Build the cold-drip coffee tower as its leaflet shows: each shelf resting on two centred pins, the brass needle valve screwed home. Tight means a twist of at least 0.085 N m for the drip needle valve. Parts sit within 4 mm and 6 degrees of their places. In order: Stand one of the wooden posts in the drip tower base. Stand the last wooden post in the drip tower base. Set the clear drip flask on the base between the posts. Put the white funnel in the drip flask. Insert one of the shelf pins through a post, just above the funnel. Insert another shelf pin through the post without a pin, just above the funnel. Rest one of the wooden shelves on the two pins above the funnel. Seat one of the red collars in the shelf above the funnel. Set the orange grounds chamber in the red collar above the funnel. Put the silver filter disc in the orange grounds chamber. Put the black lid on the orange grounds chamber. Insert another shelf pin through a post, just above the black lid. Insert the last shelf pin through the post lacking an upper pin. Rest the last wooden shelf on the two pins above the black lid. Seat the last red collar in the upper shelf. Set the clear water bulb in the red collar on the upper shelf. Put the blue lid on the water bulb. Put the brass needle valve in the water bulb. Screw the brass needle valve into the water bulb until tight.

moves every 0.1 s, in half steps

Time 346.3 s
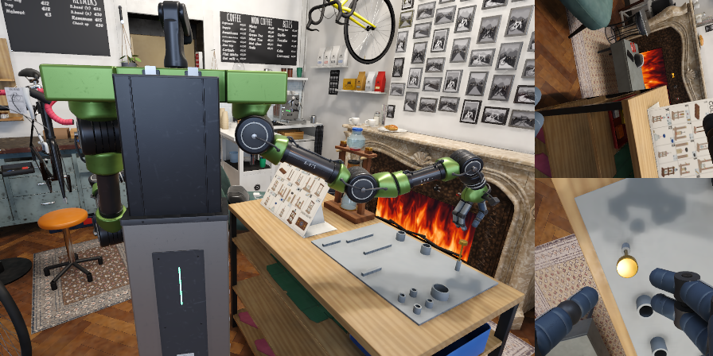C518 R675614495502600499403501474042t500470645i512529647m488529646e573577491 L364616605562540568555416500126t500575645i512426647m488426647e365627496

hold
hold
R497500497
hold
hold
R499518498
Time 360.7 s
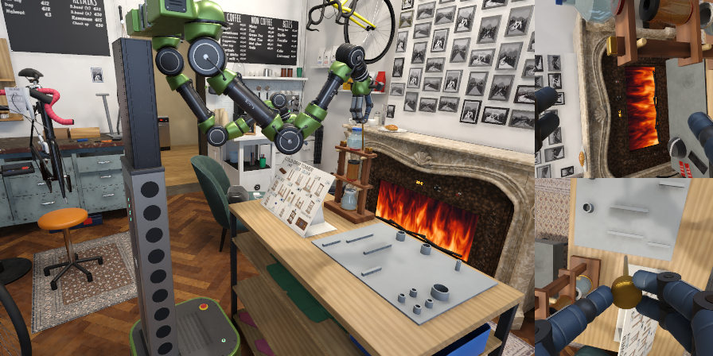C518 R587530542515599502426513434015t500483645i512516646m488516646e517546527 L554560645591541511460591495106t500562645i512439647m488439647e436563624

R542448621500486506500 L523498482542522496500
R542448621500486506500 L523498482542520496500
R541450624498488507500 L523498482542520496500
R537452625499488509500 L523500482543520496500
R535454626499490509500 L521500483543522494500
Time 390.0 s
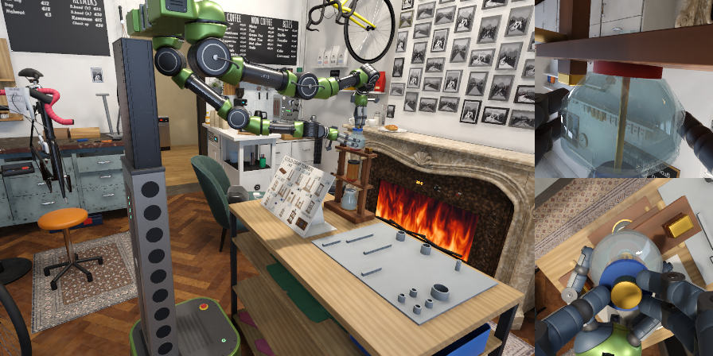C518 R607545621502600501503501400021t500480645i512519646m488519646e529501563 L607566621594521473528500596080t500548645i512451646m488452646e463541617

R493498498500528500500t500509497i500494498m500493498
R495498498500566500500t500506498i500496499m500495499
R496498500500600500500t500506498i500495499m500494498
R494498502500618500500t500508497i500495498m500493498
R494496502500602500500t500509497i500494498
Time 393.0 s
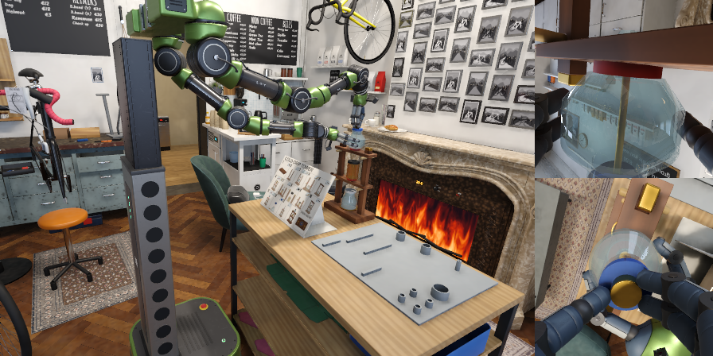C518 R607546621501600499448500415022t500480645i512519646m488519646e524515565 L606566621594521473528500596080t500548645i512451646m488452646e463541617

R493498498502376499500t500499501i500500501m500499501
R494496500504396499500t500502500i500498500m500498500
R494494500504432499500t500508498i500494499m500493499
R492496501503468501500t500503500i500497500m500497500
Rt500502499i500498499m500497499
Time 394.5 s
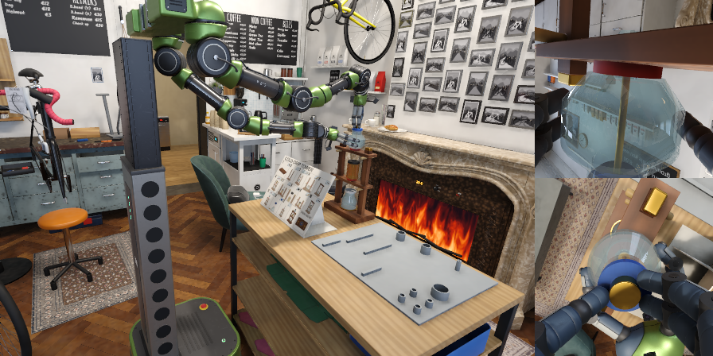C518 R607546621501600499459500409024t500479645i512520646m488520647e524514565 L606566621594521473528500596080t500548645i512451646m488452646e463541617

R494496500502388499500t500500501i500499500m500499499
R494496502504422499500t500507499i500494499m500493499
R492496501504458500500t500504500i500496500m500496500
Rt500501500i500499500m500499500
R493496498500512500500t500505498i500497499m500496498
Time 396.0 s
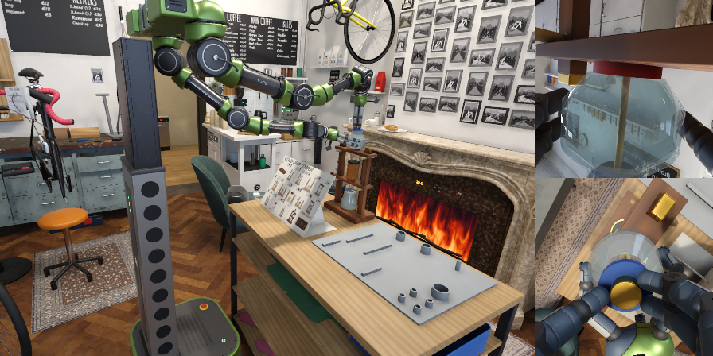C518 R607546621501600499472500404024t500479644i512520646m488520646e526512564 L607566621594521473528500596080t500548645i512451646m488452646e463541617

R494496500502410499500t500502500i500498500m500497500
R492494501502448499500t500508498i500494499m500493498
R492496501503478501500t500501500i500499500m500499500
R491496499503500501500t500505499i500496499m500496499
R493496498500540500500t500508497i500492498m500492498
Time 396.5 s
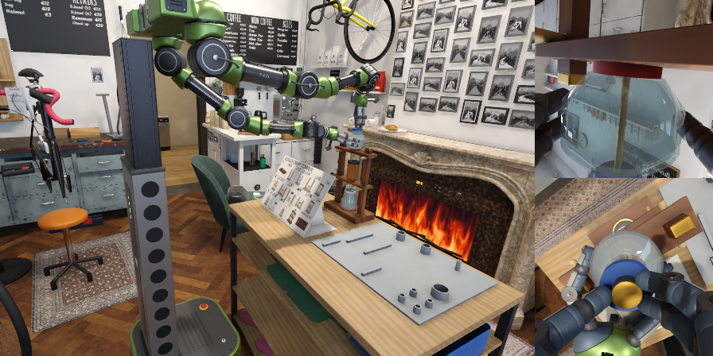C518 R607546622501600501501501400018t500482645i512517646m488518646e529501563 L607566621594521473528500596080t500548645i512451646m488452646e463541617

R495498498500578500500t500511496i500490497m500490497
R496498500500606500500t500512496i500490497m500489497
R496496500500618500500t500510496i500492497m500492497
R494496502499596498500t500504499i500497499m500497499
R496496501499560498500t500499500i500501500m500501500
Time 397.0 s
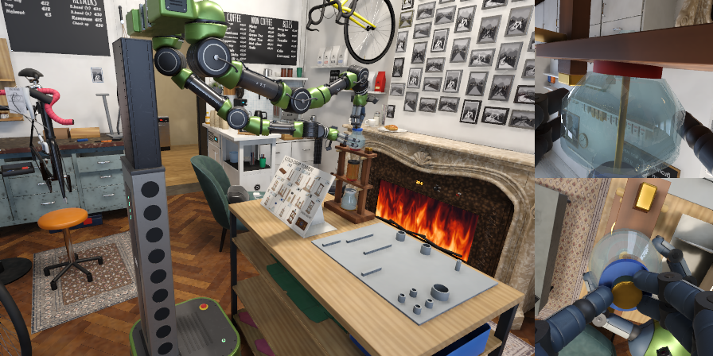C518 R607546621501600500435501424017t500483645i512516646m488517646e523516565 L606566621594521473528500596080t500548645i512451646m488452646e463541617

R494496502499494498500t500498500i500502500m500502500
R496498500499434498500t500497500i500503500m500503500
R495498498500392500500t500497500i500504500m500503500
R495498498502378499500t500501501i500498500m500498500
R494496500504400499500t500503499m500497499
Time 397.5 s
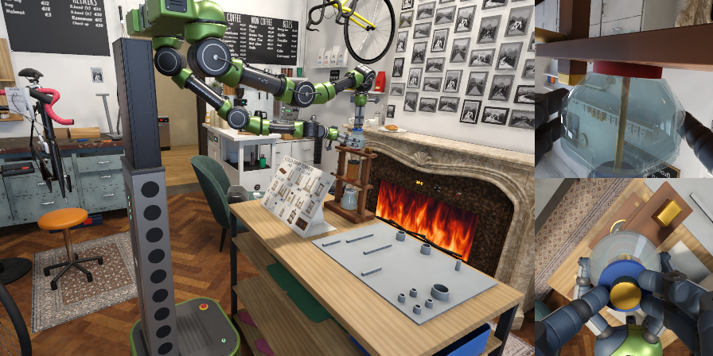C518 R607546621502600500484500401022t500480645i512519646m488519646e527509564 L607566621594521473528500596080t500548645i512451646m488452646e463541617

R492496501504436500500t500509497i500492498m500492498
R490496502503470501500t500513494i500490496m500489496
R491496499500492500500i500490496
R493496498500528500500t500511496i500490497m500489497
R496494500500568500500m500490497
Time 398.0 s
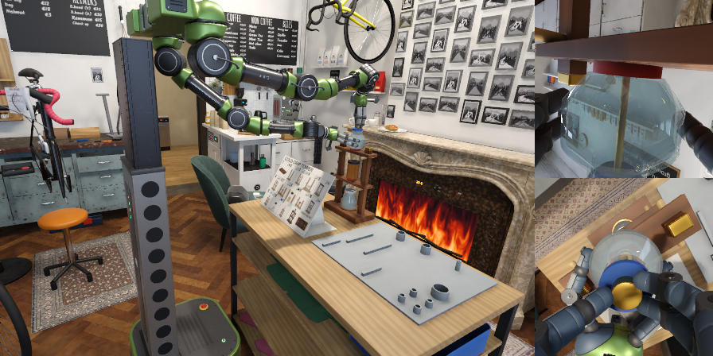C518 R607546621502600501494501400016t500483644i512516646m488517646e529503563 L607566621594521473528500596080t500548645i512451646m488452646e463541617

R496496500500600500500
R496496500500618500500
R494494502501602497500
R495494504501564497500
hold
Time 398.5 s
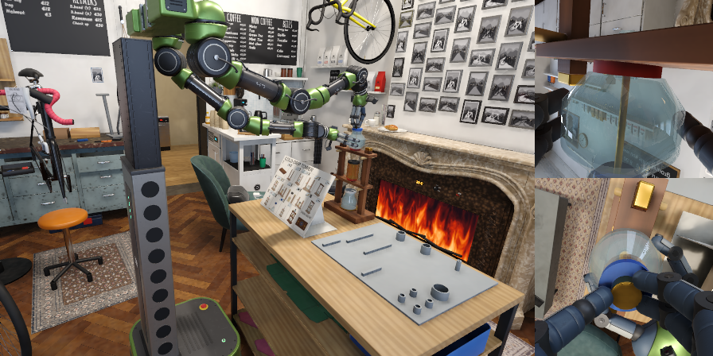C518 R607546621501600500433501425016t500483644i512516646m488516646e523517566 L606566622594521473528500596080t500548645i512451646m488452646e463541617

hold
R497496499
hold
Rt500509497i500493497m500492497
R494496500500506500500t500503499i500497499m500497499
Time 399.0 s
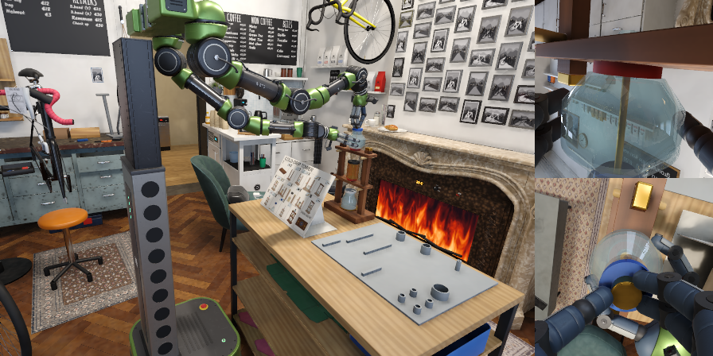C518 R607546621502600500432501427016t500483644i512516646m488517646e523517566 L607566621594521473528500596080t500548645i512451646m488452646e463541617

Rt500499500i500501500m500501500
R494496500500472500500t500498500i500502500m500502500
R494496500500424500500t500497500i500503500m500503500
R493496498500390500500
R495498498502378499500t500500501m500498500
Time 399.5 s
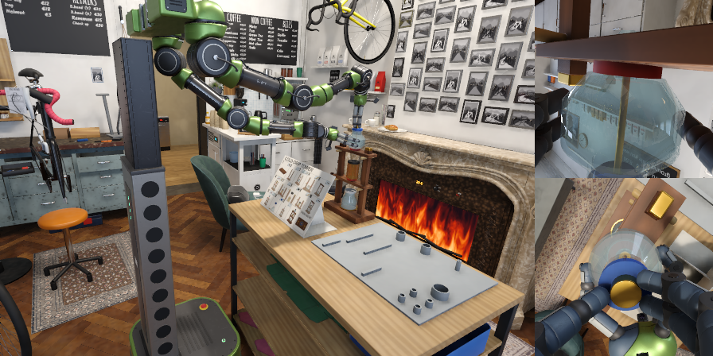C518 R607546621502600499468500405023t500479644i512519646m488520646e525513564 L606566621594521473528500596080t500548645i512451646m488452646e463541617

R494498500502404499500t500502501
R494496500502440499500
Rt500499500m500499500
R491496499503494501500t500504498i500496499m500496499
R493498498500532500500i500495499
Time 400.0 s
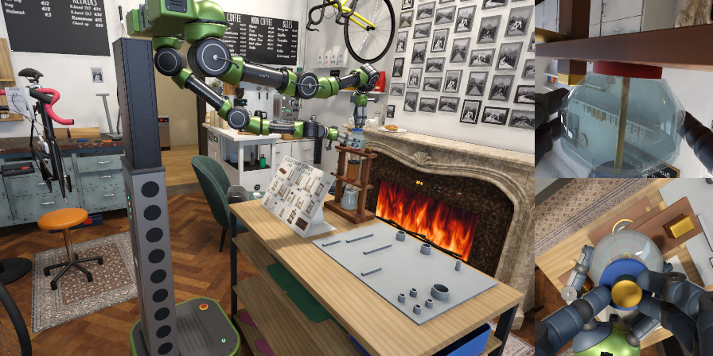C518 R607545621502600501502501400019t500481644i512518646m488518646e529501563 L607566621594521473528500596080t500548645i512451646m488452646e463540617

R495498498500570500500
R496498500500602500500t500504499m500496498
R496498501500618500500t500505498i500496499m500495498
R496498501501604497500t500503499i500498499m500498499
R496498501501570497500t500499500i500501500m500501500
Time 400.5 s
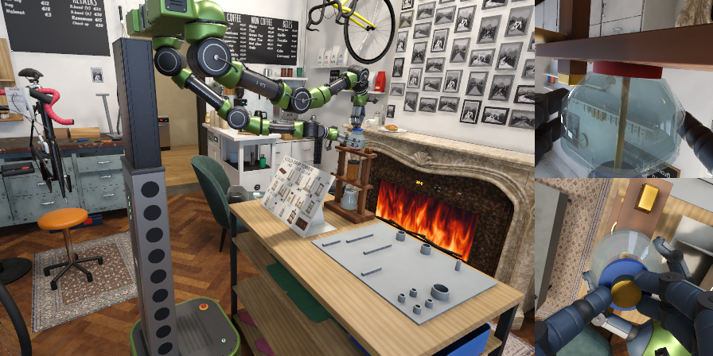C518 R607546621501600500436501423018t500482644i512517646m488517646e524516565 L606566621594521473528500596080t500548645i512451646m488452646e463541617

R496498501499508498500t500498500i500502500m500502500
R496498500500444500500t500497500i500503500m500503500
R495498498500398500500t500497500m500503500
R495498498500378500500t500498501i500501501m500501501
R494494500502394499500t500502502i500497501m500497501
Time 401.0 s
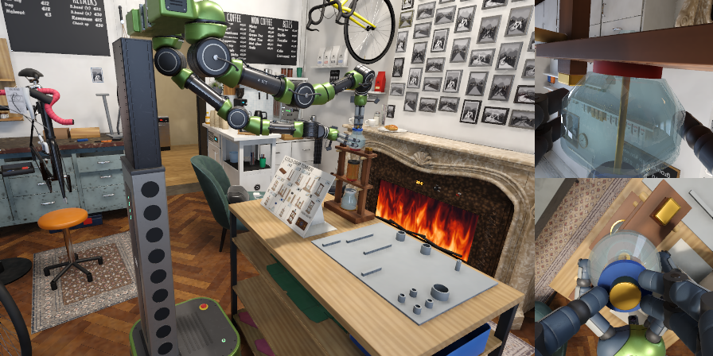C518 R607546621502600499481500402025t500478644i512520646m488520646e526510564 L607566621594521473528500596080t500548645i512451646m488452646e463540617

R492494501504430499500t500502501
R490496502503464501500t500504501
Rt500502499i500498499m500497499
R494496500500520500500t500506498i500495498m500494498
R495498498500560500500t500510496i500491497m500490497
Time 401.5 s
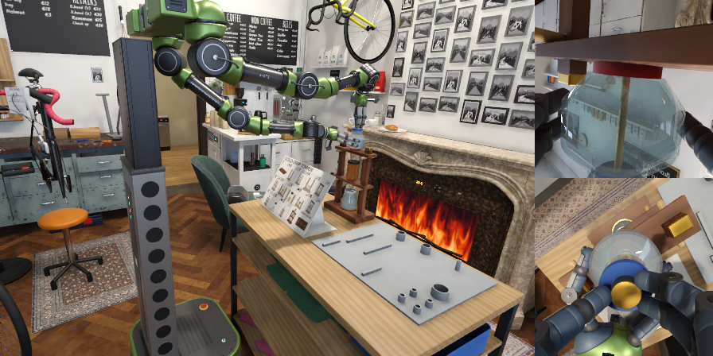C518 R607546621501600501496501400018t500482645i512517646m488517647e529502563 L607566621594521473528500596080t500548645i512451646m488452646e463541617

R496498500500594500500i500492498m500491497
R496496500500614500500i500492498m500491497
R494496502501610497500t500506498i500496499m500495498
R494496502501580497500t500501500i500500499m500499500
R494496502501530497500t500499500i500502500m500501500
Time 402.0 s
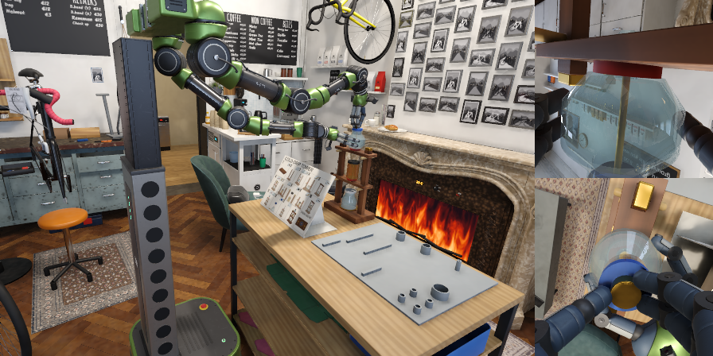C518 R607546621501600500432501426018t500482645i512516646m488517647e523517566 L606566621594521473528500596080t500548645i512451646m488452646e463541617

R496498501499464498500t500497500i500503500m500503500
R496498500497412499500t500496500i500504500m500504500
R495498498500382500500t500496500m500504500
R494496500502386499500t500501500i500499500m500498499
R494496500504418500500t500506498i500495499m500494498
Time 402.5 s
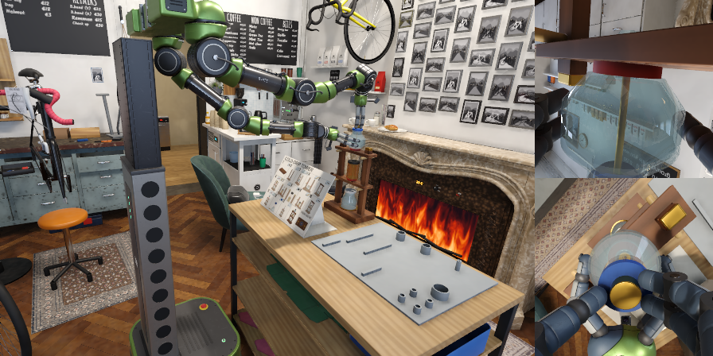C518 R607546621502600500490500400024t500478645i512519646m488520647e527508564 L607566621594521473528500596080t500548645i512451646m488452646e463540617

R492494501503454501500t500504500i500496500m500495500
Rt500500501i500500501m500499500
R493496498500508500500t500503499i500497499m500497499
R495498498500548500500t500509496i500493497m500493497
R496498500500584500500
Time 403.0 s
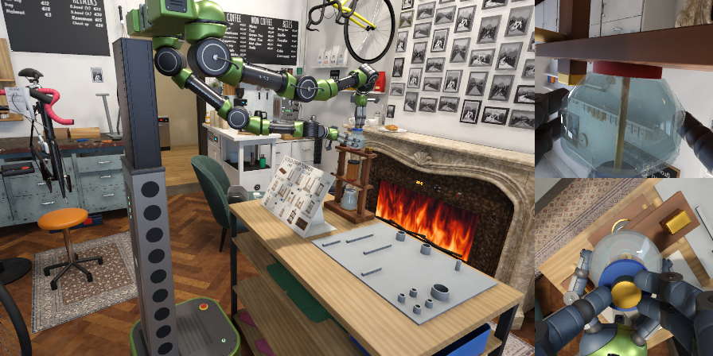C518 R607546621501600501494501400018t500482644i512517646m488517646e529504563 L607566621594521473528500596080t500548645i512451646m488452646e463540617

R496498500500610500500t500508497i500493498m500492498
R494496502499616498500t500506499i500495499m500494499
R494496502501590497500t500502500i500498500m500498500
R494496502501548497500t500499500i500501500m500501500
R496498501499482498500t500498500i500502500m500503500
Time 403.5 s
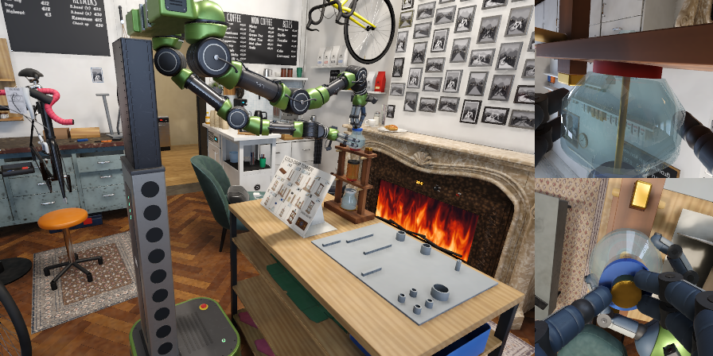C518 R607545621502600500432501427019t500481645i512517646m488518647e523517566 L606566621594521473528500596080t500548645i512451646m488452646e463541617

R496498500499424498500t500497499i500503499m500503499
R495498498500388500500
R495498498502380499500t500502501i500498500m500497500
R494496500503408501500t500501502m500497501
R492496501503444501500t500502502
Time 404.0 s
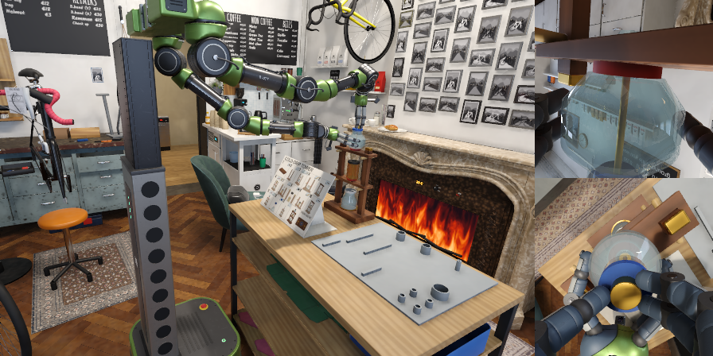C518 R607546621502600500493500400021t500480645i512518646m488518646e528505564 L607566621594521473528500596080t500548645i512451646m488452646e463540617

R490496502503474501500t500501500i500501500m500499500
R491496499502496499500t500505498i500497499m500496498
R493498498500534500500
R495498498500574500500t500506497i500495498m500495498
R496496500500604500500t500507497i500494498m500494498
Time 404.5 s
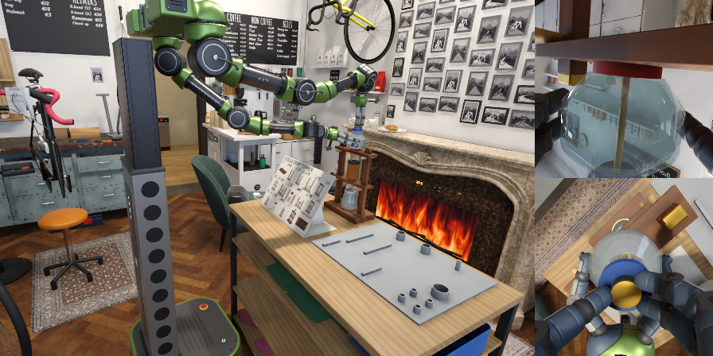C518 R607546621501600501485501401018t500482645i512517646m488517646e528508563 L607566621594521473528500596080t500548645i512451646m488452646e463540617

R496496501499620498500m500495498
R496496501499600498500t500503499i500498499m500498499
R496496501501564497500t500499500i500501500m500501500
R496496501499502498500t500498500i500502500m500502500
R494496500500440500500t500497500i500503500m500503500
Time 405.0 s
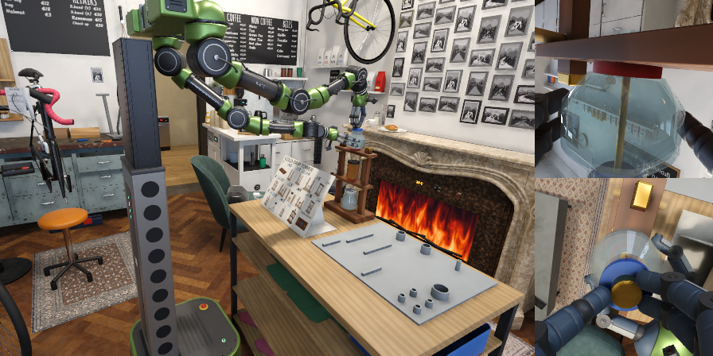C518 R607546621502600500436501423021t500481644i512518646m488518646e523517566 L606566621594521473528500596080t500548645i512451646m488452646e463541617

R493496498500396500500t500497500i500503500m500503500
R495498498502376499500t500499501i500500501m500500501
R494496500502396499500i500500501
R494496500502432499500t500506499i500495499m500495499
R490496502503468501500t500504500i500496500m500497500
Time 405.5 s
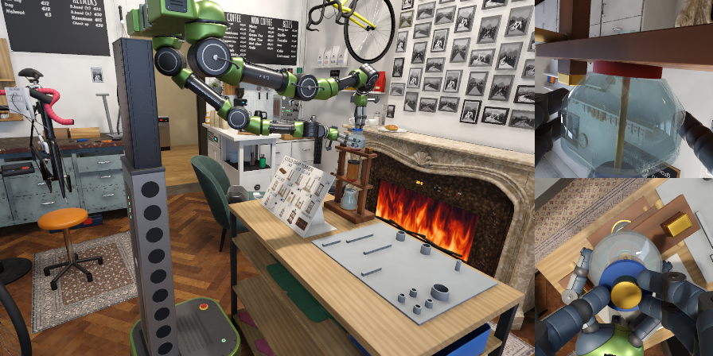C518 R607546621502600501501501400020t500481645i512518646m488518646e529503564 L607566621594521473528500596080t500548645i512451646m488452646e463541617

Rt500504499i500496499m500496499
R493496498500524500500t500508497i500493498m500492497
R495498498500564500500t500513494i500490496m500488495
R496498500500596500500m500489496
R496496501500616500500t500509497i500494498m500492498
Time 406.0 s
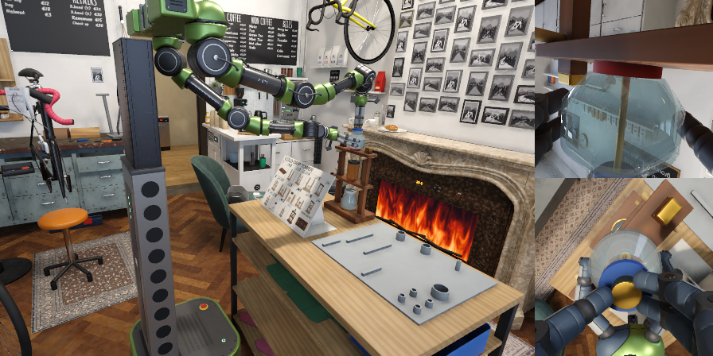C518 R607546621501600500466500406016t500483644i512516645m488517646e527510564 L607566621594521473528500596080t500548645i512451646m488452646e463541617

R496496501501606497500
R496496501501568497500t500510497i500492498m500490497
Rt500512496i500491497m500489496
R496496501499510498500t500508497i500494498m500492497
hold
